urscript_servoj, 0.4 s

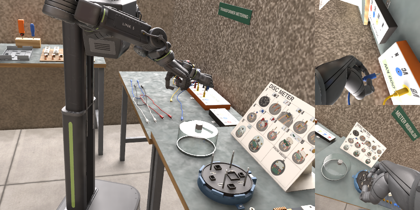R joints 22 111 -33 135 74 -37 39, 396 -342 352, 0 0 -100, 98 17 0, 12, tips 14 22 91, 14 57 92, 5 37 62, -8 34 55, -18 33 50. L joints 6 47 -28 95 -19 -40 13, 543 401 124, 42 69 -59, -87 48 -6, 2, tips 14 -26 90, 16 -45 92, 5 -37 53, -8 -36 47, -18 -35 43. Torso joints 866. Base. Camera 454 -1341 731, -11 91 -40, 98 16 8
servoj([0.3851, 1.9432, -0.5699, 2.3644, 1.2894, -0.6534, 0.6827]) # right
rq_move(217) # right
set_thumb([0.014, 0.022, 0.091]) # right
set_index([0.014, 0.057, 0.092]) # right
set_middle([0.005, 0.037, 0.062]) # right
set_ring([-0.008, 0.034, 0.055]) # right
set_little([-0.018, 0.033, 0.050]) # right
servoj([0.1049, 0.8173, -0.4921, 1.6530, -0.3268, -0.6989, 0.2293]) # left
rq_move(248) # left
set_thumb([0.014, -0.026, 0.090]) # left
set_index([0.016, -0.045, 0.092]) # left
set_middle([0.005, -0.037, 0.053]) # left
set_ring([-0.008, -0.036, 0.047]) # left
set_little([-0.018, -0.035, 0.043]) # left
set_torso([0.866])
set_base([0.000, 0.000, 0.0000])

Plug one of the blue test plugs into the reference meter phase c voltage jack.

servoj([0.3851, 1.9437, -0.5692, 2.3645, 1.2908, -0.6540, 0.6821]) # right
rq_move(218) # right
set_thumb([0.014, 0.021, 0.091]) # right
set_index([0.015, 0.057, 0.092]) # right
set_ring([-0.008, 0.033, 0.055]) # right
servoj([0.0818, 0.6964, -0.4517, 1.4535, -0.6265, -0.5280, 0.3435]) # left
rq_move(255) # left
set_thumb([0.015, -0.040, 0.084]) # left
set_index([0.019, -0.032, 0.084]) # left
set_ring([-0.009, -0.035, 0.048]) # left
set_base([0.000, 0.000, 0.0001])
